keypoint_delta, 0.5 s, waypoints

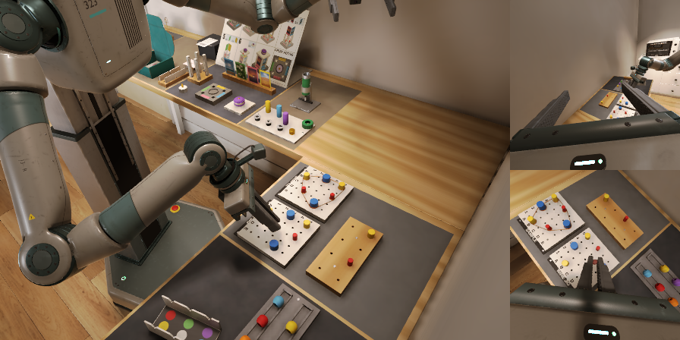R 1 643 519, 49 87 1, 3 0 -100, 11. L 257 315 923, -5 19 -98, -100 4 5, 128. Camera 719, -5 67 74, 100 7 0

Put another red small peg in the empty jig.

R474524525499501489499501511 L500500500500500500500500500
